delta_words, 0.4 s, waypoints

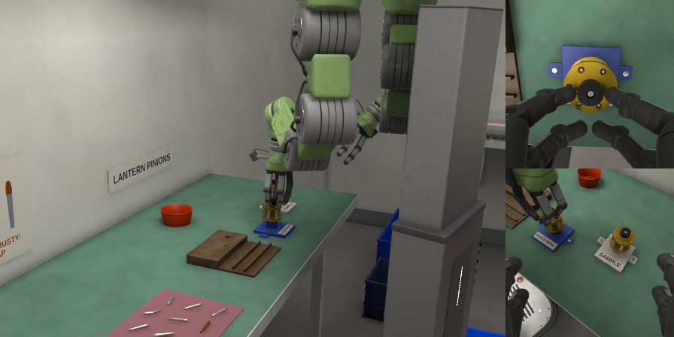R 262 391 1641, -73 68 -11, -22 -8 97, 126, tips 18 -74 147, 18 74 147, -18 74 147, -18 -74 147. L 86 512 1497, 0 100 0, 37 0 93, 27, tips 19 22 146, 18 -21 146, -18 -9 142, -18 10 143. Base. Camera 1407, 1 27 96, 100 -2 0

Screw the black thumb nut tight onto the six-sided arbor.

R right 0 tipaway 0 L right 1 away 3 ccw 9 open 6t500502500i500496501m500486504r500513503 B500500500
